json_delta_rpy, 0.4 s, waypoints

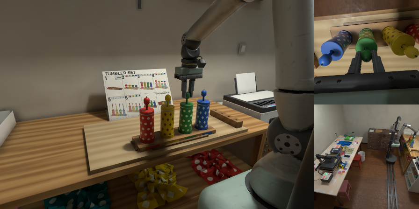R 458 19 214, 1 0 -100, 0 100 0, 22. Base. Camera -148 447 419, 86 -40 -33, -42 -91 1

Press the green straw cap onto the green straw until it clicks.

{"arm": {"position": {"x": -0.1, "y": 0.2, "z": 14.2}, "rotation": {"roll": 0.1, "pitch": 0.2, "yaw": 0.0}, "grip": 0.00}, "base": {"forward": 0.0, "left": 0.1, "turn_left": 0.0}}
